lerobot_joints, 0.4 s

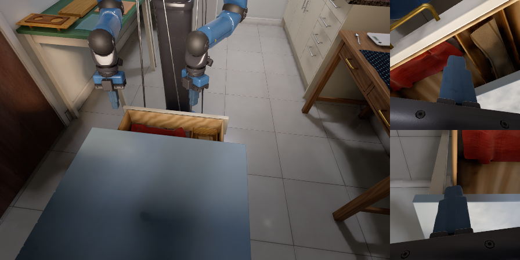R joints -17 -20 119 -3 -88 6, 347 -147 183, 21 1 -98, -18 98 -2, 0. L joints -22 -26 123 -2 -91 -18, 285 139 179, 11 -1 -99, 64 76 6, 0. Torso joints 757. Base. Camera 892 199 727, -65 -5 -76, -11 99 3
{"right_j1.pos": -16.5, "right_j2.pos": -20.1, "right_j3.pos": 119.5, "right_j4.pos": -2.7, "right_j5.pos": -87.6, "right_j6.pos": 6.1, "right_grip.pos": 0, "left_j1.pos": -22.3, "left_j2.pos": -25.9, "left_j3.pos": 123.3, "left_j4.pos": -1.8, "left_j5.pos": -91.1, "left_j6.pos": -18.1, "left_grip.pos": 0, "t1.pos": 756.6, "forward.pos": 0.0, "left.pos": 0.0, "turn_left.pos": 0.0}

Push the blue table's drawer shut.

{"right_j1.pos": -16.5, "right_j2.pos": -20.1, "right_j3.pos": 119.5, "right_j4.pos": -2.7, "right_j5.pos": -87.6, "right_j6.pos": 6.1, "right_grip.pos": 4, "left_j1.pos": -28.7, "left_j2.pos": -28.1, "left_j3.pos": 123.5, "left_j4.pos": -1.9, "left_j5.pos": -92.0, "left_j6.pos": -27.4, "left_grip.pos": 4, "t1.pos": 756.6, "forward.pos": 0.1, "left.pos": -0.2, "turn_left.pos": 0.0}
